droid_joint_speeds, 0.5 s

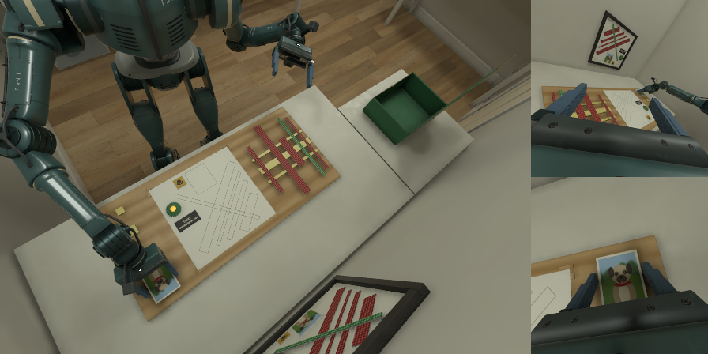R joints 72 25 -81 50 -113 45 15, 721 -204 31, 57 14 -81, 24 -97 0, 79. L joints -26 15 62 139 -76 68 -27, 316 357 241, 89 -45 -7, -42 -87 26, 110. Torso joints 363. Base. Camera 753 -11 802, -27 26 -93, 39 91 15

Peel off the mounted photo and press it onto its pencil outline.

[0.00, 0.01, 0.00, 0.01, 0.00, 0.00, 0.00, 0.34, 0.00, 0.00, 0.00, 0.00, 0.00, 0.00, 0.00, 0.00, 0.000, 0.000, 0.000, 0.000]
